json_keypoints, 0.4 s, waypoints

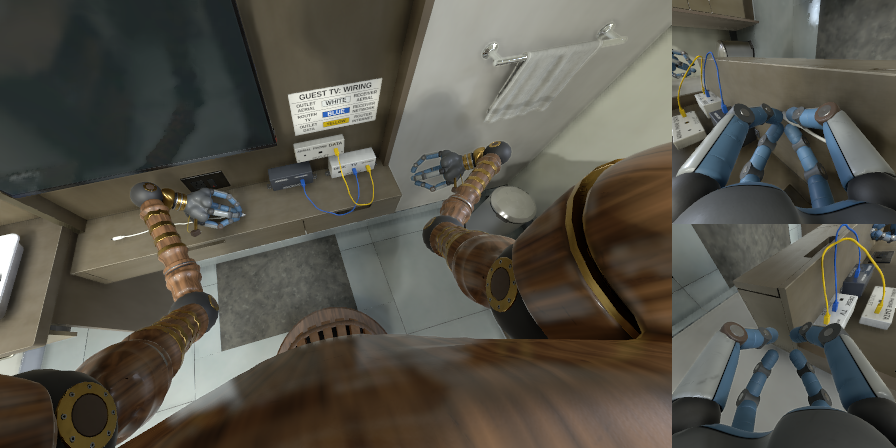R 629 -504 39, 33 72 -61, 80 14 59, 32, tips 0 -25 179, 25 0 179, 0 26 179, -25 0 179. L 653 231 26, -2 -72 -69, -69 51 -51, 12, tips 0 18 178, 15 0 176, 0 -13 176, -17 -2 178. Base. Camera 98 -18 870, 44 -12 -89, -26 -97 0
{"right": {"points": [590.1, -590.1, 112.1, 608.7, -507.4, 23.4, 649.8, -500.2, 53.7], "thumb": [0.0, -25.4, 178.6], "index": [25.3, -0.1, 178.8], "middle": [0.1, 25.8, 178.7], "ring": [-25.5, -0.1, 178.6]}, "left": {"points": [655.1, 316.9, 109.4, 642.0, 238.7, 17.9, 663.8, 222.5, 34.2], "thumb": [0.0, 17.8, 178.0], "index": [15.0, -0.5, 175.8], "middle": [-0.1, -13.5, 176.1], "ring": [-16.9, -2.3, 177.7]}, "base": [0.0, 0.0, 0.000]}

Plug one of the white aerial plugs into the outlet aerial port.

{"right": {"points": [590.0, -590.0, 112.2, 608.5, -507.3, 23.3, 650.0, -500.1, 53.9], "thumb": [0.0, -25.9, 178.7], "index": [25.7, -0.1, 178.6], "middle": [-0.1, 26.1, 178.5], "ring": [-25.8, 0.0, 178.7]}, "left": {"points": [622.0, 318.6, 110.8, 598.7, 244.0, 18.8, 615.7, 226.6, 32.9], "thumb": [0.0, 15.5, 176.9], "index": [14.6, -0.5, 175.6], "middle": [-0.2, -12.9, 176.1], "ring": [-13.2, -0.3, 176.0]}, "base": [-0.1, 0.0, 0.000]}
